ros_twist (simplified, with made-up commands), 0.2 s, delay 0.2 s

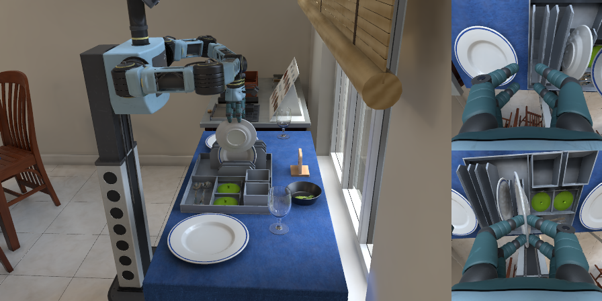R 390 13 1041, -1 -1 -100, -5 -100 1, 0, tips 18 -9 127, 19 6 127, -19 9 127, -19 -6 127. L 390 222 991, 0 4 -100, 0 -100 -4, 23, tips 19 20 131, 19 -20 131, -19 -20 131, -19 20 131. Base. Camera 523 -1453 1591, -11 90 -42, 99 10 -4

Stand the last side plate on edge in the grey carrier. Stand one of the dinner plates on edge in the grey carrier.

right_twist: {linear: {x: -0.003, y: -0.001, z: -0.005}, angular: {x: 0.00, y: 0.00, z: 0.00}}
right_gripper: {position: 0.000}
right_thumb: {thumb_x: 0.000, thumb_y: 0.000, thumb_z: 0.000}
right_index: {index_x: 0.000, index_y: 0.000, index_z: 0.000}
right_middle: {middle_x: 0.000, middle_y: 0.000, middle_z: 0.000}
right_ring: {ring_x: 0.000, ring_y: 0.000, ring_z: 0.000}
left_twist: {linear: {x: 0.000, y: 0.000, z: 0.000}, angular: {x: 0.00, y: 0.00, z: 0.00}}
left_gripper: {position: 0.024}
left_thumb: {thumb_x: 0.000, thumb_y: 0.000, thumb_z: 0.000}
left_index: {index_x: 0.000, index_y: 0.000, index_z: 0.000}
left_middle: {middle_x: 0.000, middle_y: 0.000, middle_z: 0.000}
left_ring: {ring_x: 0.000, ring_y: 0.000, ring_z: 0.000}
cmd_vel: {linear: {x: 0.000, y: 0.000}, angular: {z: 0.00}}
